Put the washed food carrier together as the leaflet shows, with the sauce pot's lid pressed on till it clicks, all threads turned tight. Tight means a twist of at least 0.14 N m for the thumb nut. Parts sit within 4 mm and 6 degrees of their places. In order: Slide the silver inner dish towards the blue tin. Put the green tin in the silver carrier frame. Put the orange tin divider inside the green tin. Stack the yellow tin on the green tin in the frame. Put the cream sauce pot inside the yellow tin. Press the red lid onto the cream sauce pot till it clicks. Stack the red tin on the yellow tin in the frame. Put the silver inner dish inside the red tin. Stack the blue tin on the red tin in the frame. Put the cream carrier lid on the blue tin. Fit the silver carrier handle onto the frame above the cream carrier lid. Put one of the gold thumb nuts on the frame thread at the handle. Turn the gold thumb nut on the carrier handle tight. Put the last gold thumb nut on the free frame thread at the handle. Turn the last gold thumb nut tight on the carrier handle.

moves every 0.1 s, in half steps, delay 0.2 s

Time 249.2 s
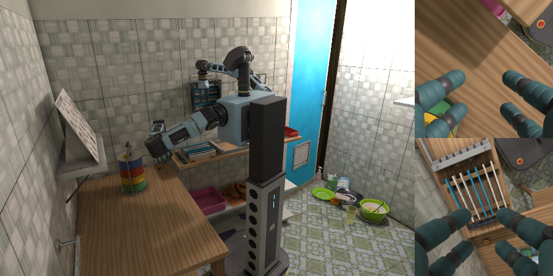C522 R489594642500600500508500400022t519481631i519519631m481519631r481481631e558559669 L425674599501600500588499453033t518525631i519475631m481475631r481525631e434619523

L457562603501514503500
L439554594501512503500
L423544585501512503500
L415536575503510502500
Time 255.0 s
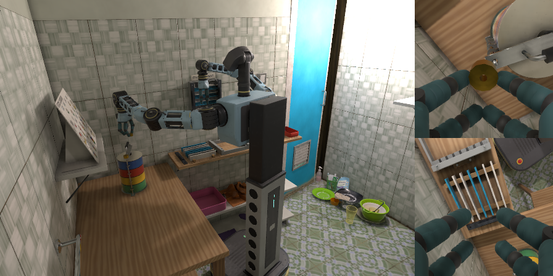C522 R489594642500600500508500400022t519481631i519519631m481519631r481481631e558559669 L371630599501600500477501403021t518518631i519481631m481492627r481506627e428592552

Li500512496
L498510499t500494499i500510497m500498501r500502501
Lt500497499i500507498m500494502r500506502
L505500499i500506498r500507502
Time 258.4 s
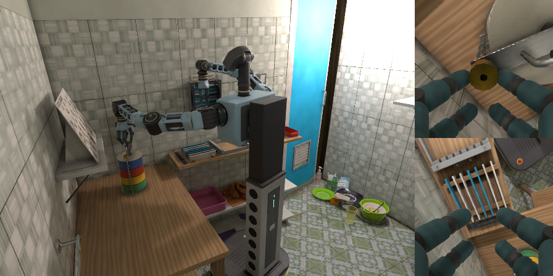C522 R489594642500600499508499400022t519481631i519519631m481519631r481481631e559559670 L370640598500600500475500403022t519519631i519480631m481486629r481513630e428597548

L504508500
hold
Lt500495499i501507498r500499500
L505496499t500494498i501510497m500503499r500497499
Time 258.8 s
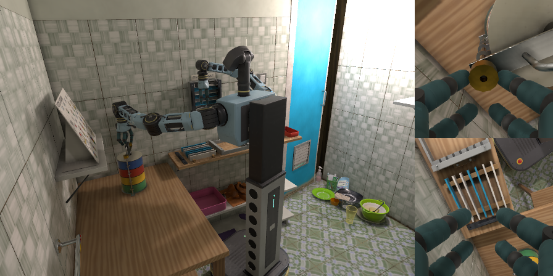C522 R489594642500600499508499400022t519481631i519519631m481519631r481481631e559559670 L370642597500600500475500403022t518519631i519481631m481486629r481513630e428598548

Li501509498
Li501509497
L505498499i501510497
hold
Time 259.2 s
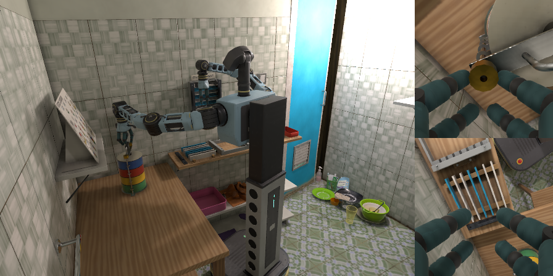C522 R489594642500600499508499400022t519481631i519519631m481519631r481481631e558559670 L370642597500600500475500403022t518519631i519481631m481488629r481511629e428598548

hold
L504498500500506500500t500492498i501512496m500502499r500497499
L505498503500518500500t500488496i501518493m500508496r500491496
L508498510500554500500t500485494i501522491m500512494r500488494
L512498514500590500500t500486495i501522492m500509496
L517498518500620500500t500487496i501520493m500506498r500494498
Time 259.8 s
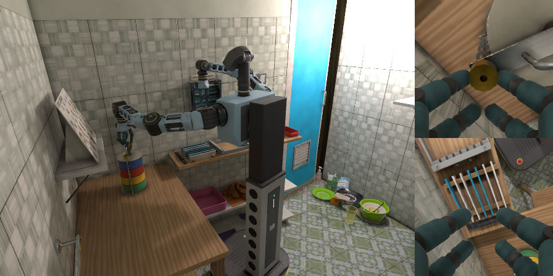C522 R489594642500600499508499400022t519481631i519519631m481519631r481481631e559559670 L370642598500600500470500405021t518518631i519481631m481492627r481506627e428598548

L521498515500634500500t500488496i501519493m500505498r500495498
L525498513500640500500i501518493r500496498
L527498509500640500500t500489496i501516494m500503499r500497499
L527498505500640500500t500490497i501515495m500501500r500499499
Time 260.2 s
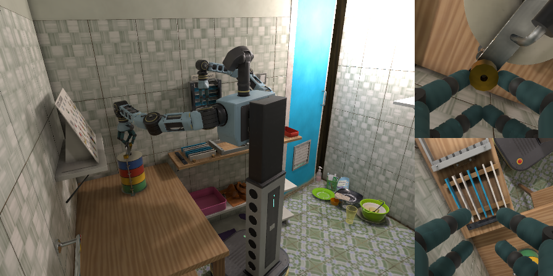C522 R489594642500600499508499400022t519481631i519519631m481519631r481481631e559559670 L372642600500600500419500441020t518518631i519482631m481493627r481505627e428598549

L528498500500640500500i501514495r500499500
L528498496500640500500t500491497i501513496m500501500r500499500e498500476
L527498490500634500500i501513496m500499500r500500501e496494472
L520498491501598498500t500492497i501512496r500501500e499494478
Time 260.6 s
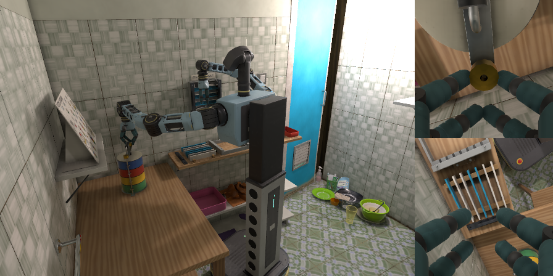C522 R489594642500600499508499400022t519481631i519519631m481519631r481481631e559559669 L376642601500600499401500514021t518518631i519481631m481492627r481506627e428599545

L513498494501556498500t500493498i501511497m500499501e501500491
Li501510497m500499501r500502500
Li501511496r500501500
Lt500494499i501508498m500497501r500503502
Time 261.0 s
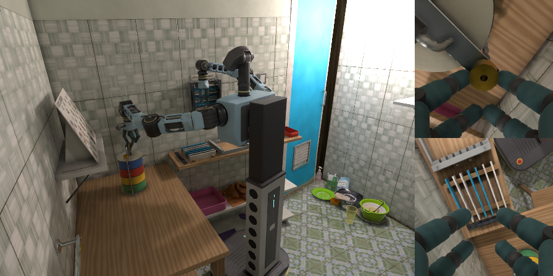C522 R489594642500600499508499400022t519481631i519519631m481519631r481481631e558558669 L378642600500600500421500561021t518519631i519481631m481491628r481507628e427598542

Lt500495499i501506498m500496501r500504502
L503498499500496500500t500497499i500503499m500498500r500502500
L503498499500492500500t500500499i500501500m500502500r500498499
L499498502500466500500t500502500i500498500m500500499r500500499
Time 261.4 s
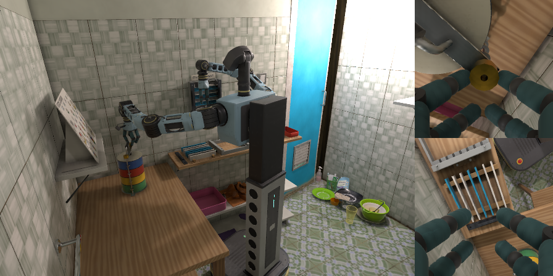C522 R489594642500600499508499400022t519481631i519519631m481519631r481481631e558558670 L379642600500600500422500562022t518519631i519481631m481488629r481510629e428598542

L491500504499428502500t500504500i500496500m500498500r500503500
L485502505499392502500t500504500i500495500m500496500r500504500
L482502503501372503500i500498500
L481500500501364503500t500500499m500493501r500508501
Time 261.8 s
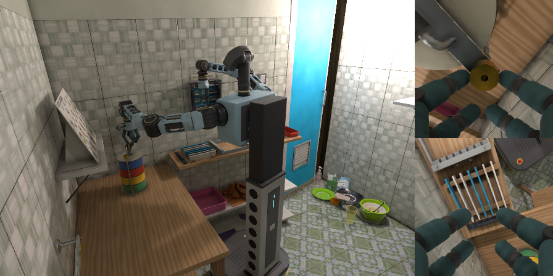C522 R489594642500600500508499400022t519481631i519519631m481519631r481481631e558558670 L377642601500600500410501543028t518522631i519478631m481488629r481511629e428598544

L483500494500360500500t500499500m500492502r500509502
L483498490500360500500r500508502
L485498486500360500500m500495501e501492514
L488498486499360502500r500503501
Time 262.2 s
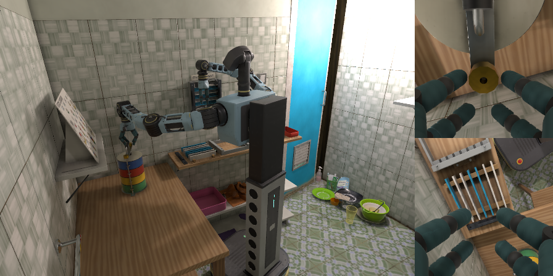C522 R489594642500600499508499400022t519481631i519519631m481519631r481481631e558558670 L374642601500600500405500470030t518523631i519477631m481481630r481518630e428599548

L490498482499360502500
L494498483500384500500
L498498487500424500500
Lr500501500
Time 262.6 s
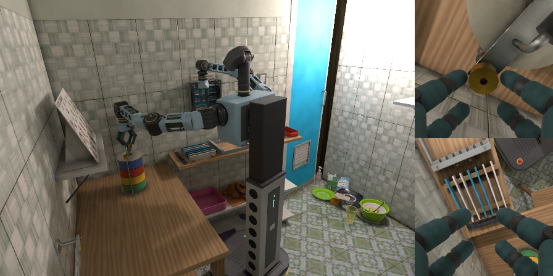C522 R489594642500600499508499400022t519481631i519519631m481519631r481481631e559558670 L371642598500600499452500412030t518523631i519477631m481477631r481522631e428598548

hold
hold
hold
Lt500495500i500506500m500504501r500495500
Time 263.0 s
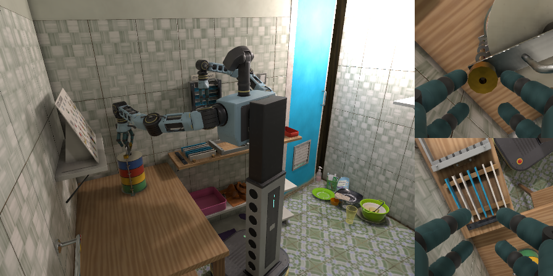C522 R489594642500600499508499400022t519481631i519519631m481519631r481481631e559558670 L371642597500600499474500403030t518523631i519477631m481477631r481523631e428598548

L504498500500502500500
L504498500500508500500t500495500m500504500
L505498503500518500500t500495498i500510497m500508497r500493498
L508498507500554500500t500483493i500527488m500524489r500477490
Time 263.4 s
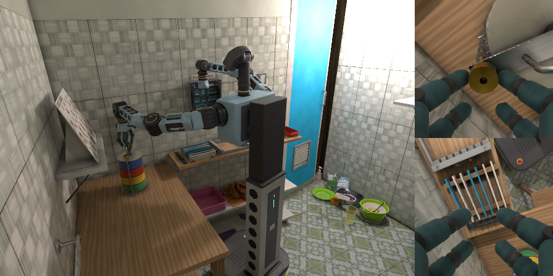C522 R489594642500600499508499400022t519481631i519519631m481519631r481481631e559558670 L371642597501600499473500404024t518519631i519480632m481481631r481519631e428598548

L511498513500590500500t500475487i500539477m500535479r500465479
L516498516502620501500t500477489i500535480m500526485r500474484
L519496516502634501500t500479491i500533483m500516491r500483491
L522496513502638501500t500481492i500531485m500514493r500486493
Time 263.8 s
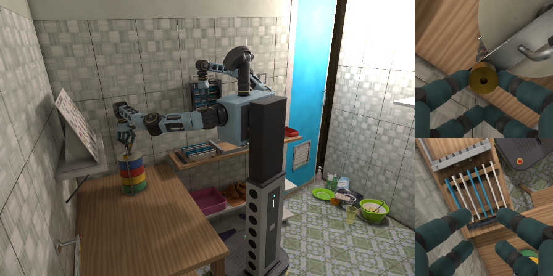C522 R489594642500600499508499400022t519481631i519519631m481519631r481481631e558558670 L371642599501600499438500421019t518517630i519482631m481495625r481505626e428598549

L524496510500640500500t500482493i500529486m500512494r500488494
L526496507499640502500t500484494i500527487m500511495r500489494e497494486
L527498502499640502500t500485495i500525489m500509496r500491496
L527496498500640500500t500486495i500523490m500507497r500493496
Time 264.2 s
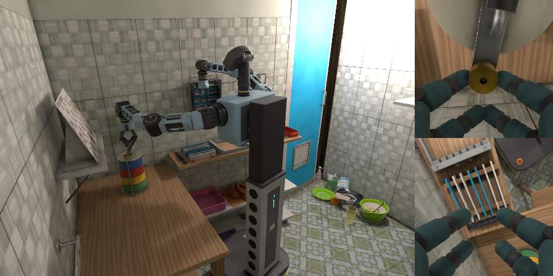C522 R489594642500600499508499400022t519481631i519519631m481519631r481481631e559558670 L374642601500600500401500486020t518517630i519481631m481495626r481506627e428599547

L525496494500632500500t500487495i500522491m500506497r500494497
L520498494500596500500t500488496i500520492m500504498r500496498
L514498497500556500500t500489497i500518493m500502499r500497499
Lt500490497i500517494r500498499
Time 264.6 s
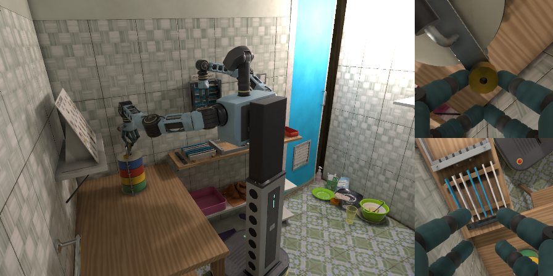C522 R489594642500600499508499400022t519481631i519519631m481519631r481481631e558559670 L378642600499600500416499554020t518518631i519481631m481494627r481506627e428598542

Lt500490497i500516494m500501500r500499499
Lt500491497i500515495m500500501r500499500
Lt500492497i500514495m500499500r500501500
L503498499500496500500t500496499i500507498r500500501
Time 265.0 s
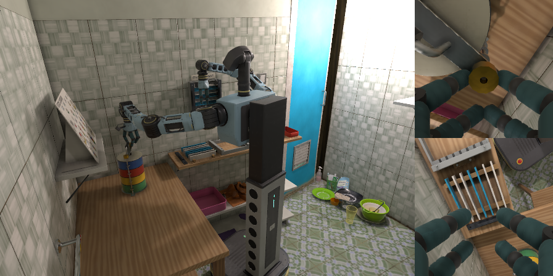C522 R489594642500600499508499400022t519481631i519519631m481519631r481481631e559559670 L378642600500600500422500563021t519518631i519481631m481493628r481507627e427599542

L502498501500490500500t499500500i500501500m500501499r500499500
L498496503500466500500t500502500i500498500m500499500r500502500
L492496505500428500500t500504500i500496500m500496500r500504500
L487498506500392500500t500504500i500496500r500505500
L482498503500370500500m500496500
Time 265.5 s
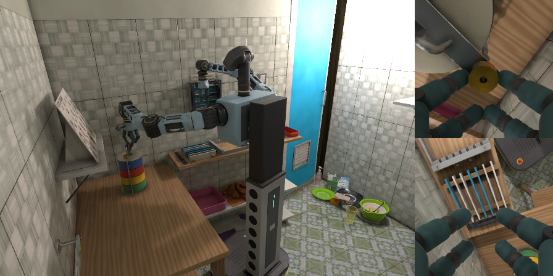C522 R489594642500600499508499400022t519481631i519519631m481519631r481481631e559559670 L378642601500600500416500555025t518520631i519479632m481492627r481508628e428599542

L482498499500362500500t500501500i500499500m500492502r500507502
L483498494500360500500m500491503r500509502
L485498491500360500500i500501499m500491503r500509502
L484498488500360500500m500493502r500506502e503494514
